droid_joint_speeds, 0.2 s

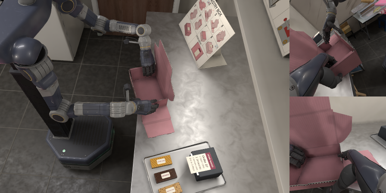R joints 30 11 -23 95 43 -69 11, 508 -115 63, 0 70 -72, 100 -5 -5, 96, tips 15 -15 121, 22 106 124, 1 114 122, -12 110 120, -28 107 101. L joints 39 39 -59 81 66 -77 -55, 494 97 42, 1 -6 -100, -25 97 -6, 16, tips 17 -36 120, 20 -66 123, 4 -67 123, -13 -71 122, -28 -73 109. Torso joints 639. Base. Camera 530 -802 1130, -2 56 -83, 100 6 2

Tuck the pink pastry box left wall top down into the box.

[0.00, 0.00, 0.00, 0.00, 0.00, 0.00, 0.00, 0.03, 0.000, 0.000, 0.000, -0.004, -0.004, 0.000, 0.000, 0.000, 0.000, 0.000, 0.000, 0.000, 0.000, 0.000, 0.000, -0.01, 0.02, -0.01, -0.02, -0.04, -0.02, 0.07, 1.00, 0.000, -0.008, 0.001, 0.001, 0.040, -0.010, 0.005, 0.029, -0.001, 0.000, 0.027, 0.000, 0.005, 0.026, 0.000, 0.000, 0.000, 0.000, 0.00]
